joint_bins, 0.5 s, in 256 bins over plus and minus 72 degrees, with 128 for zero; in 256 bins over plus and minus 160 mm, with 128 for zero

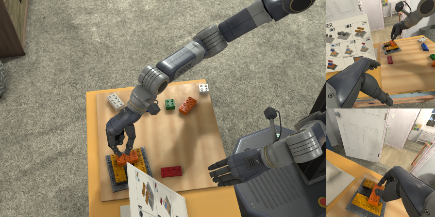R joints 14 54 -47 61 33 -54 43, 699 -46 88, 11 43 -90, 99 -11 7, 0, tips 15 36 124, 16 58 125, 6 44 73, -9 40 63, -21 39 57. L joints -56 24 68 125 7 -101 -4, 431 120 119, 0 -43 -90, -100 -1 0, 96, tips 15 12 123, 21 -106 124, 4 -106 125, -13 -107 122, -28 -104 102. Torso joints 490. Base. Camera 799 536 1103, -21 -55 -81, -93 37 0

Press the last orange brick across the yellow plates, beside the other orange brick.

157 112 121 163 147 111 98 140 128 98 128 127 158 128 128 128 128 128 128 129 128 128 129 128 128 128 128 128 129 128 255 128 128 128 128 128 128 128 128 128 128 128 128 128 128 128 129 128 128 128
